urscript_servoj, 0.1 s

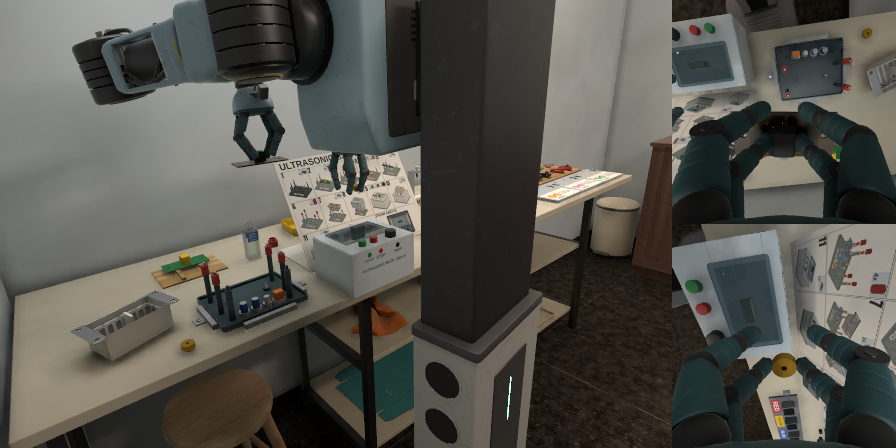R joints 44 55 -62 135 65 -99 86, 329 -167 211, 0 0 -100, 96 -26 0, 40, tips 18 -28 131, 19 28 131, -19 19 133, -19 -19 133. L joints 85 21 -80 100 95 -103 -26, 396 33 322, -16 4 -99, 27 96 0, 23, tips 18 20 131, 19 -20 131, -19 -17 134, -19 17 133. Torso joints 825. Base. Camera -373 534 453, 70 -64 -32, -69 -72 -7
servoj([0.7755, 0.9582, -1.0740, 2.3488, 1.1309, -1.7322, 1.5097]) # right
rq_move(163) # right
set_thumb([0.018, -0.028, 0.131]) # right
set_index([0.019, 0.028, 0.131]) # right
set_middle([-0.019, 0.019, 0.133]) # right
set_ring([-0.019, -0.019, 0.133]) # right
servoj([1.4793, 0.3728, -1.3894, 1.7391, 1.6548, -1.8032, -0.4616]) # left
rq_move(202) # left
set_thumb([0.018, 0.020, 0.131]) # left
set_index([0.019, -0.020, 0.131]) # left
set_middle([-0.019, -0.017, 0.134]) # left
set_ring([-0.019, 0.017, 0.133]) # left
set_torso([0.825])
set_base([0.000, 0.000, 0.0000])

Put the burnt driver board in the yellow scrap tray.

servoj([0.7735, 0.9633, -1.0726, 2.3530, 1.1316, -1.7296, 1.5093]) # right
rq_move(164) # right
set_middle([-0.019, 0.013, 0.132]) # right
set_ring([-0.019, -0.013, 0.132]) # right
servoj([1.4805, 0.3704, -1.3895, 1.7405, 1.6550, -1.8041, -0.4577]) # left
set_middle([-0.019, -0.008, 0.131]) # left
set_ring([-0.019, 0.008, 0.131]) # left
set_base([0.013, -0.030, -0.0942])
